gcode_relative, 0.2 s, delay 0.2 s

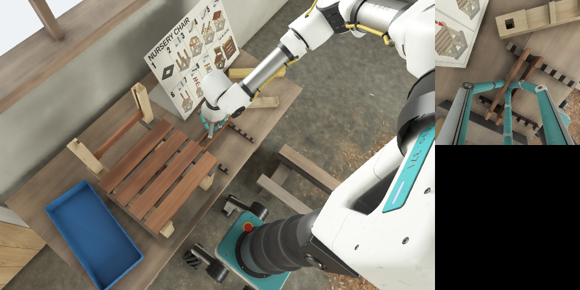R 424 -204 2, 1 0 -100, -100 1 -1, 5, tips 0 -13 199, 4 4 199, -6 4 198. Base. Camera 176 205 966, 18 -36 -92, -79 -60 8

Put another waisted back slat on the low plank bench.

G91 G1 X0.0 Y0.0 Z0.0 A0.0 B0.0 C0.0 S17.4
M100 (thumb) 0.0 -5.3 0.3
M100 (index) 8.5 3.4 0.3
M100 (middle) -7.6 3.3 0.3
